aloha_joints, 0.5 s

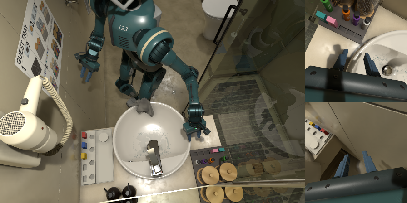R joints 13 13 -51 137 -9 -102 38, 369 -41 982, 66 14 -74, 20 -98 0, 35. L joints -37 18 71 121 33 -93 25, 104 622 928, 13 40 -91, 95 -32 -1, 44. Torso joints 465. Base. Camera 458 641 1912, -29 -30 -91, -76 64 3
[-0.640, 0.308, 1.233, 2.111, 0.583, -1.623, 0.443, 0.40, 0.231, 0.219, -0.884, 2.387, -0.166, -1.788, 0.671, 0.32, 0.465, 0.000, 0.000, 0.000]

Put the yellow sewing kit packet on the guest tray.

[-0.606, 0.455, 0.967, 2.331, 0.724, -1.769, 0.397, 0.40, 0.230, 0.221, -0.885, 2.386, -0.166, -1.785, 0.671, 0.32, 0.465, 0.000, 0.000, 0.000]
